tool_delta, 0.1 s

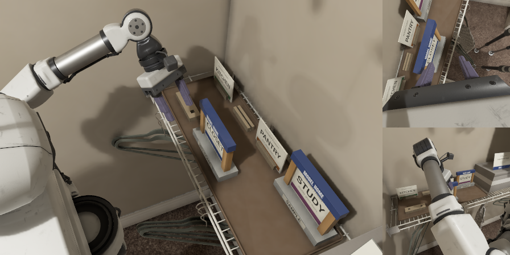R -29 587 560, 40 85 -33, -64 1 -77, 60. Base. Camera 1833, 0 76 65, 100 0 0

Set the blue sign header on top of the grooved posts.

R499501499500500500500 B500500500
